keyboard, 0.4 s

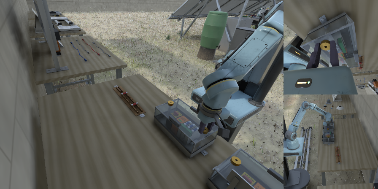R 249 415 400, 0 100 0, -95 0 -32, 26. Base. Camera 524, 3 56 83, 100 -5 0

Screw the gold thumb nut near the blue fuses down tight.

> d1 w11 e50 x8
